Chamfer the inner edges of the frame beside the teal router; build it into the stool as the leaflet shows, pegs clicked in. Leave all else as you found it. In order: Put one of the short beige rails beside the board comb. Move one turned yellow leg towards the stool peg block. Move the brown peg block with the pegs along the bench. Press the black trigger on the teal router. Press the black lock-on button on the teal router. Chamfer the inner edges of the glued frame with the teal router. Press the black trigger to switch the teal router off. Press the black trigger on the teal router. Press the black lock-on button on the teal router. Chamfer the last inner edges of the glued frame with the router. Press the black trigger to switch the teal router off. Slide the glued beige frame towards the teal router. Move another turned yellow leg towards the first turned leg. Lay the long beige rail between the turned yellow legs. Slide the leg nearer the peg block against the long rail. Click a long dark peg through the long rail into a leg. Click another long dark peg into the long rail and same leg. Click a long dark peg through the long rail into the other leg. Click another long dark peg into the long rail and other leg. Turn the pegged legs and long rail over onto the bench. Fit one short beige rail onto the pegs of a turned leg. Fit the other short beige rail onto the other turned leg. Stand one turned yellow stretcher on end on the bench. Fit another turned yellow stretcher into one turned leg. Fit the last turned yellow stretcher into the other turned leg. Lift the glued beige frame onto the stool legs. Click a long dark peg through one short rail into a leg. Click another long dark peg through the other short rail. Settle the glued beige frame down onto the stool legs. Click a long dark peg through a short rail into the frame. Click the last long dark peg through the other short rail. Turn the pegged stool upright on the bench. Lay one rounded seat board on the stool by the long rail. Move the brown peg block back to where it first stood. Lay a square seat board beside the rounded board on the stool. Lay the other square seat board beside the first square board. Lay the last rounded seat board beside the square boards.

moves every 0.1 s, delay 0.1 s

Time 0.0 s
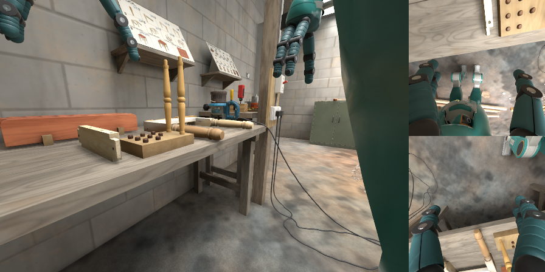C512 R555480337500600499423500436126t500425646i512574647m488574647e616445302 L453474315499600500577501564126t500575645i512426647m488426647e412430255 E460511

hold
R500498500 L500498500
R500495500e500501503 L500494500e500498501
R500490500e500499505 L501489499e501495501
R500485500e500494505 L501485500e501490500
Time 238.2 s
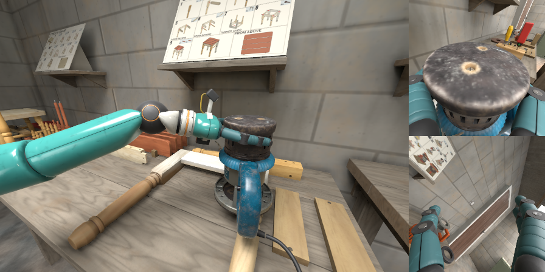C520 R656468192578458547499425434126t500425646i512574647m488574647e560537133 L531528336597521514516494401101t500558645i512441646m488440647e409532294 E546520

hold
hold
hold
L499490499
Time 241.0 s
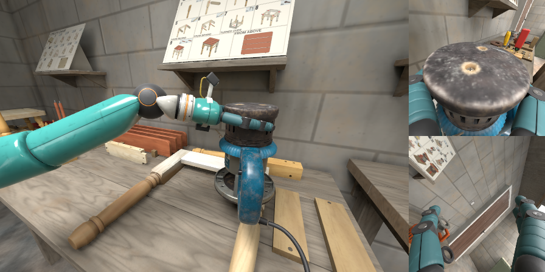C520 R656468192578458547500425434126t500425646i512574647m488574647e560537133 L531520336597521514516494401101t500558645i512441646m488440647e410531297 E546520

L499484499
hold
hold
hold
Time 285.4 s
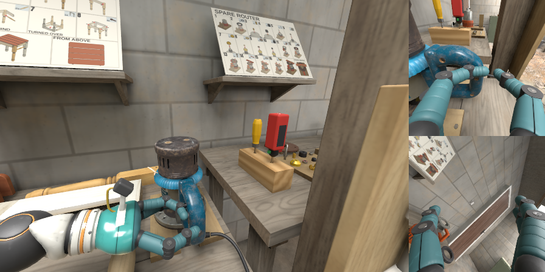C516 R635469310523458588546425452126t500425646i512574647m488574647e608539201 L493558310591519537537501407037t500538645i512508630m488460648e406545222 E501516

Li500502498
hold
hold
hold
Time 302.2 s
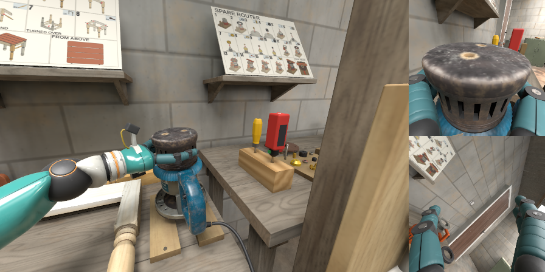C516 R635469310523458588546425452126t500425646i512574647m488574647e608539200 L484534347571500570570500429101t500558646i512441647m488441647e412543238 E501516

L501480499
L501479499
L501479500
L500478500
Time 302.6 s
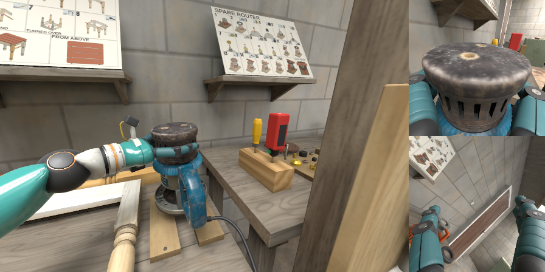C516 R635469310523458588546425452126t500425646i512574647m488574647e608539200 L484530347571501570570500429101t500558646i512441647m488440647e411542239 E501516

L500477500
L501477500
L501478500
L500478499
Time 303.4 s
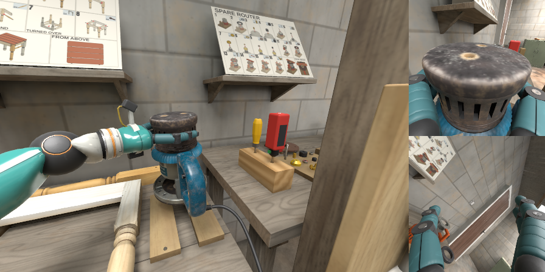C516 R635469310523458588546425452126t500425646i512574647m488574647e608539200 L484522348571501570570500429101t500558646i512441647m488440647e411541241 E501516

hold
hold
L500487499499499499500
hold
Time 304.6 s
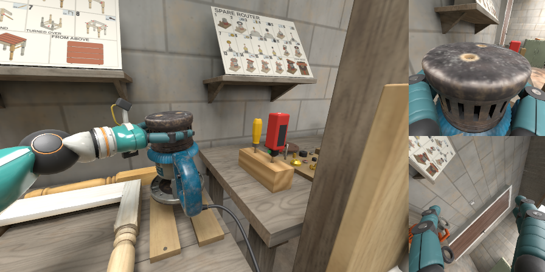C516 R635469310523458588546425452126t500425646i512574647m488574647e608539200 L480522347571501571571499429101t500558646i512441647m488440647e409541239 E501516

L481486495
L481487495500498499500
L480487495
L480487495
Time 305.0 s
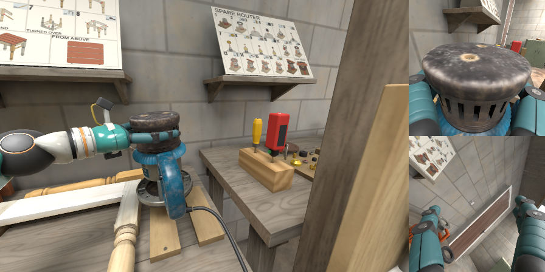C516 R635469310523458588546425452126t500425646i512574647m488574647e608539200 L472522345570502572572499430101t500558646i512441647m488440647e403539236 E501516

L480487495499499498500
L480487495
L481487495499499499500
L480487495500498499500
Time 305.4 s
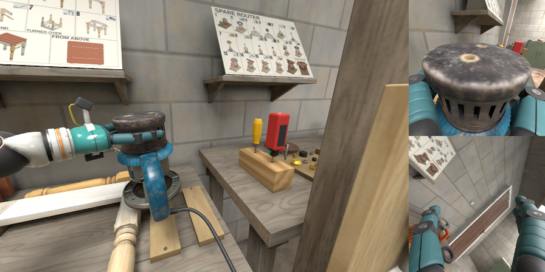C516 R635469310523458588546425452126t500425646i512574647m488574647e608539200 L463522343569502572572498431101t500558646i512441647m488440647e399538231 E501516

L480488495e490495492
L480488495e489495493
L480487496499499499500e489495494
L480488495e490495493
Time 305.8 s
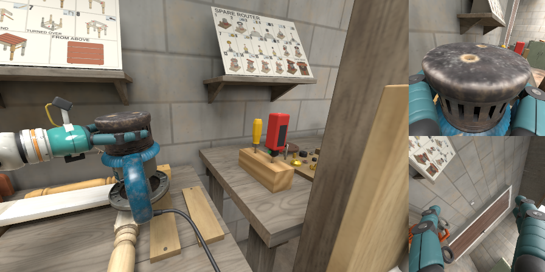C516 R635469310523458588546425452126t500425646i512574647m488574647e608539200 L455521341568501574574498432101t500558646i512441647m488440647e396538227 E501516

L480487495499499499500e490494493
L480488495499498499500e490494493
L480489495e490494493
L481489495e490494494
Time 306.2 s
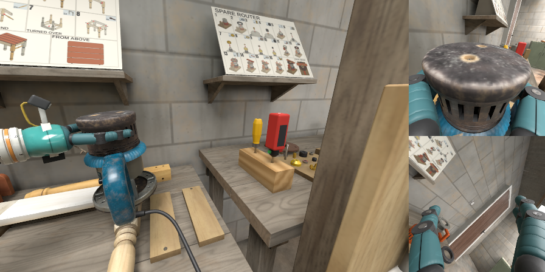C516 R635469310523458588546425452126t500425646i512574647m488574647e608539200 L446521339566502575575497434101t500558646i512441647m488440647e394537223 E501516

L480488495499499499500e490494494
L480489495e490494494
L481488495499499499500e491494494
L481487495e491493494
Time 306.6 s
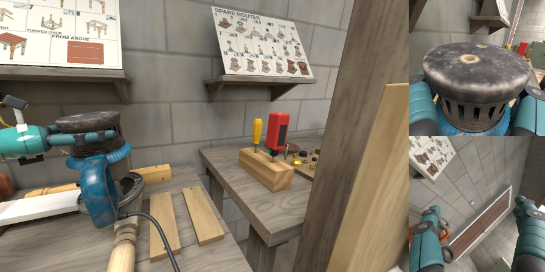C516 R635469310523458588546425452126t500425646i512574647m488574647e608539200 L437521337565502576576497435101t500558646i512441647m488440647e392536220 E501516

L481488494499499499500e491493494
L481489494e491494494
L481489495499499499500e491494495
L481488495e491493495
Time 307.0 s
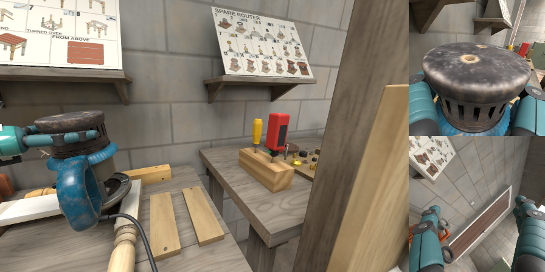C516 R635469310523458588546425452126t500425646i512574647m488574647e608539200 L429520335564502577577496436101t500558646i512441647m488440647e390536217 E501516

L480487495499499499500e491493495
L481488495e491493495
L481489494499499499500e491493495
L481488494499499499500e492493495
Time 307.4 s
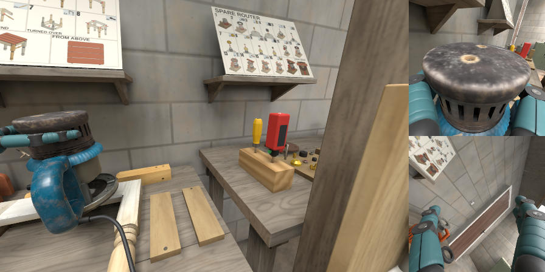C516 R635469310523458588546425452126t500425646i512574647m488574647e608539200 L420520333563502577577496437100t500558646i512441647m488440647e389534215 E501516

L481488495498499499500e492493496
L481489495e492493496
L481488495499499499500e491493496
L480488495e491493496
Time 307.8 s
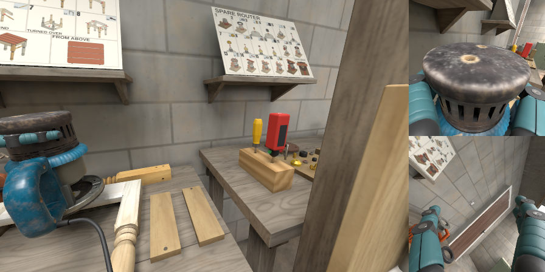C516 R635469310523458588546425452126t500425646i512574647m488574647e608539200 L411520331562503578578495438101t500558646i512441647m488440647e388533213 E501516

L481488494499499499500e492492496
L481488494e492492496
L481488494499499499500e492492497
L481489495e492493497
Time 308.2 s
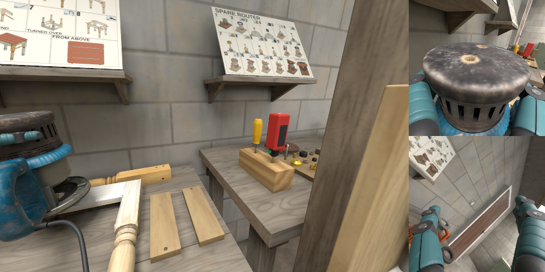C516 R635469310523458588546425452126t500425646i512574647m488574647e608539200 L403520329561503579579495439101t500558646i512441647m488440647e386532212 E501516

L481488495499499498500e492492498
L481488495499499498500e492492498
L481488494499499499500e492492498
L480488494e492492498
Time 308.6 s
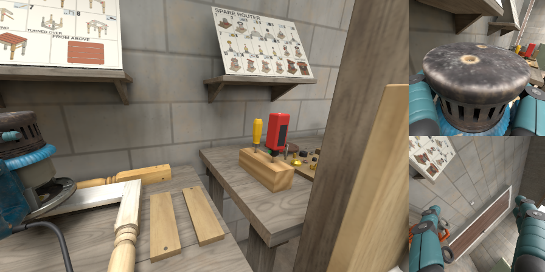C516 R635469310523458588546425452126t500425646i512574647m488574647e608539200 L394520328560503580580494440101t500558646i512441647m488440647e384531211 E501516

L480487495499499499500e492491499
L480487495499498499500e492491499
L481488495e492491499
L483489495499499499500e492492500
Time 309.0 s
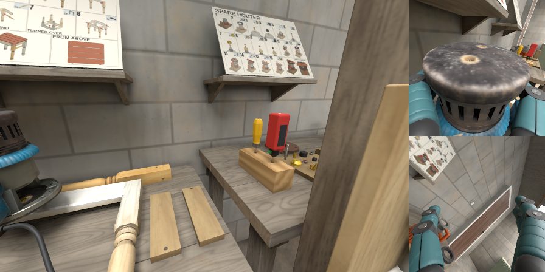C516 R635469310523458588546425452126t500425646i512574647m488574647e608539200 L386519326558504581581494442101t500558646i512441647m488440647e383529211 E501516

L485490495e493492500
L488492496e495494501
L492495497499500499500e496496501
L496497498e498497500
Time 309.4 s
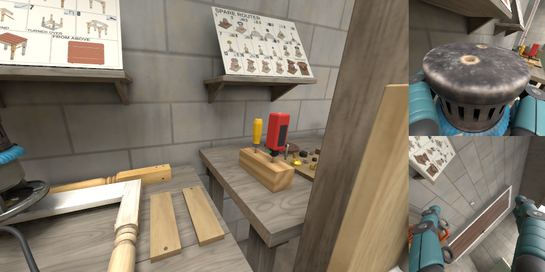C516 R635469310523458588546425452126t500425646i512574647m488574647e608539200 L379520324557504582582494443101t500558646i512441647m488440647e382528211 E501516

L499495498e498497500
L500492499e497496500
Le497496500
L501488499e496496500
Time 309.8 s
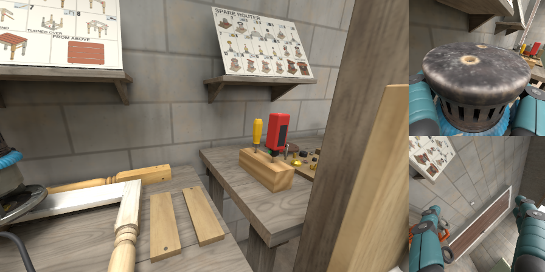C516 R635469310523458588546425452126t500425646i512574647m488574647e608539200 L377524324557504582582493443101t500558646i512441647m488440647e382528211 E501516

Le496496500
Le496496499
Le496495500
Le496495500
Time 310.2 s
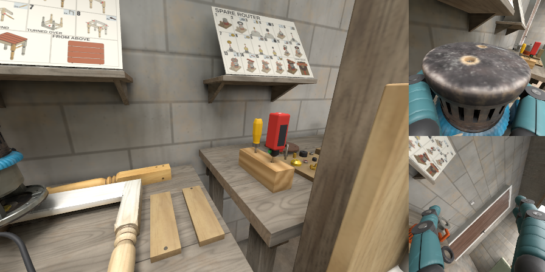C516 R635469310523458588546425452126t500425646i512574647m488574647e608539200 L378523324557504582582493443101t500558646i512441647m488440647e382528211 E501516

Le496495500
Le496496499
Le496496499
Le496496500
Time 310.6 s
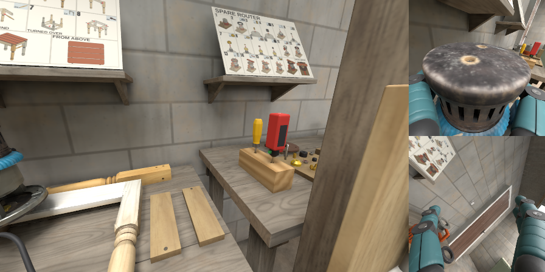C516 R635469310523458588546425452126t500425646i512574647m488574647e608539200 L378523324557504582582493443101t500558646i512441647m488440647e382528211 E501516

Le496495500
Le496495500
Le496495499
Le496496499 E502500
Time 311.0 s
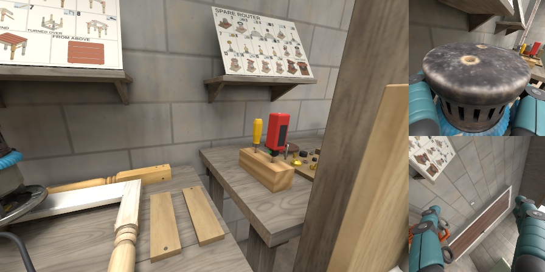C516 R635469310523458588546425452126t500425646i512574647m488574647e608539200 L378523324557504582582493443101t500558646i512441647m488440647e382528211 E501516

Le496496500 E518502
Le496496500 E546504
Le496495500 E580506
Le496495500 E607508
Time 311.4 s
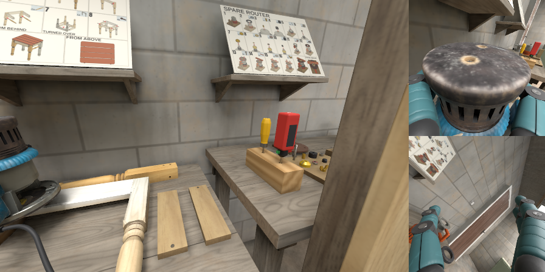C517 R641469300529458586542425449126t500425646i512574647m488574647e606539193 L385523333563504578578493437101t500558646i512441647m488440647e381528220 E506516

Le496495500 E621509
Le496496501 E617509
Le496496501 E596508
Le497496502 E562505
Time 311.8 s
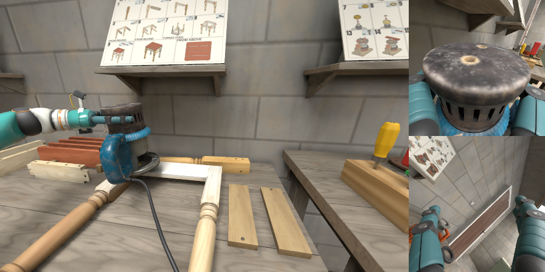C519 R660468226566458563514425435126t500425646i512574647m488574647e579538148 L449522375592504539539493408101t500558646i512441647m488440647e393527277 E533518

Le497495502
Le497495502
Le497496502
Le497496503
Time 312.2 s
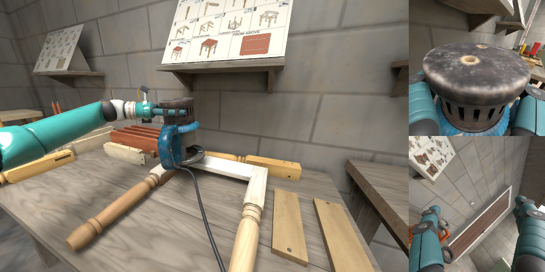C520 R656468193577458547500425434126t500425646i512574647m488574647e560538133 L481522383598504519519493402101t500558646i512441647m488440647e406527299 E546519

Le497496503
Le497495503
Le497495503
Le497495503
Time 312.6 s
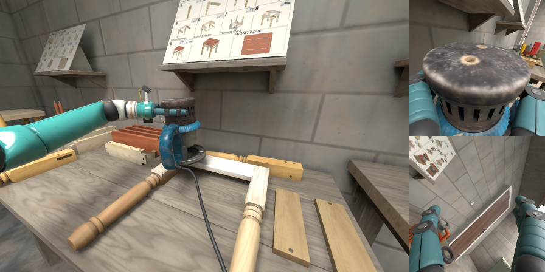C520 R656468192578458547500425434126t500425646i512574647m488574647e560537133 L482522383598504519519493402101t500558646i512441647m488440647e407527299 E546519

Le497496502
Le497496502
Le497495503
Le497495503
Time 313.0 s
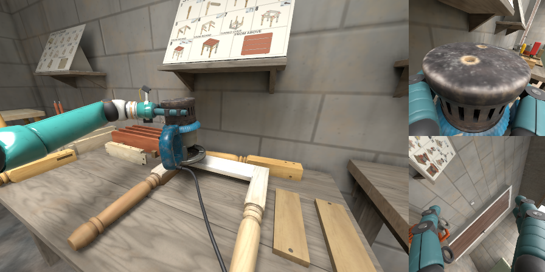C520 R656468192578458547500425434126t500425646i512574647m488574647e560537133 L482522383598504519519493402101t500558646i512441647m488440647e407527299 E546519

Le497496503
Le497496502
Le497495503
Le497495503
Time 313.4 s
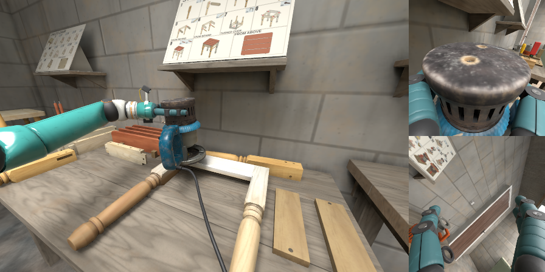C520 R656468192578458547500425434126t500425646i512574647m488574647e560537133 L482522383598504519519493402101t500558646i512441647m488440647e407527299 E546519

Le497496503
Le497496502
Le497495503
Le497495503
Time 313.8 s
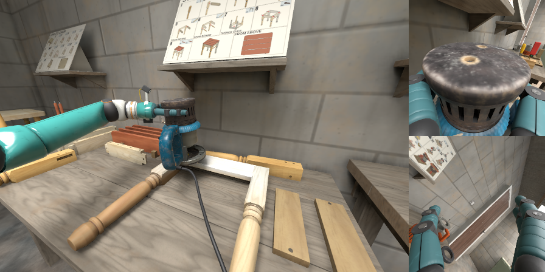C520 R656468192578458547500425434126t500425646i512574647m488574647e560537133 L482522383598504519519493402101t500558646i512441647m488440647e407527299 E546519

Le497496503
Le497496502
Le497495503
Le497495503
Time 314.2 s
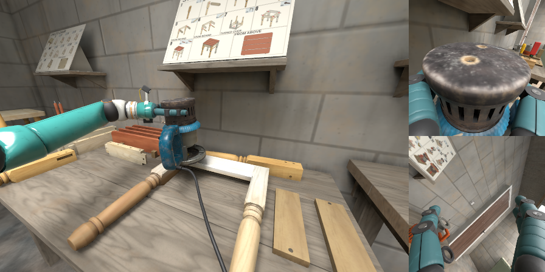C520 R656468192578458547500425434126t500425646i512574647m488574647e560537133 L482522383598504519519493402101t500558646i512441647m488440647e407527299 E546519

Le497496503
Le497496502
Le497495503
Le497495503
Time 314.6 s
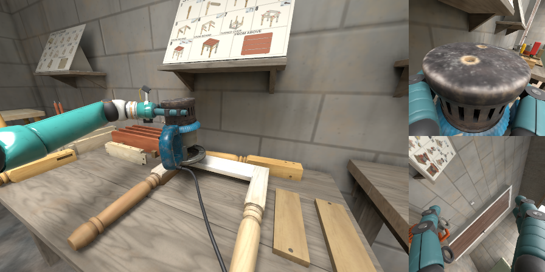C520 R656468192578458547500425434126t500425646i512574647m488574647e560537133 L482522383598504519519493402101t500558646i512441647m488440647e407527299 E546519

Le497496503
Le497496502
Le497495503
Le497495503
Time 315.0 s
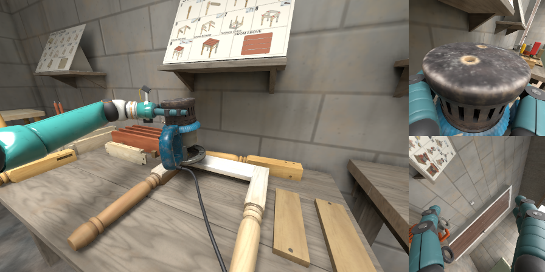C520 R656468192578458547500425434126t500425646i512574647m488574647e560537133 L482522383598504519519493402101t500558646i512441647m488440647e407527299 E546519

Le497496503
Le497496502
Le497495503
Le497495503
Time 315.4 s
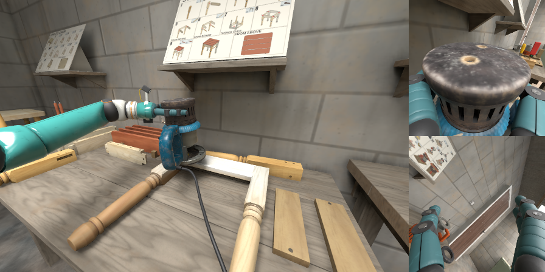C520 R656468192578458547500425434126t500425646i512574647m488574647e560537133 L482522383598504519519493402101t500558646i512441647m488440647e407527299 E546519

Le497496503
Le497496502
Le497495503
Le497495503
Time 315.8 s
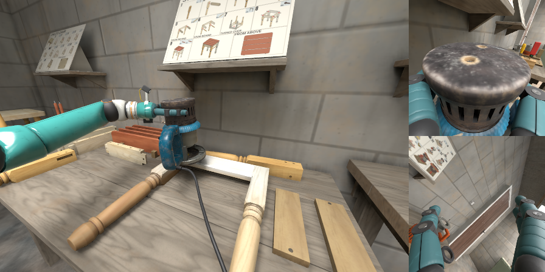C520 R656468192578458547500425434126t500425646i512574647m488574647e560537133 L482522383598504519519493402101t500558646i512441647m488440647e407527299 E546519

Le497496503
Le497496502
Le497496503
Le497495503
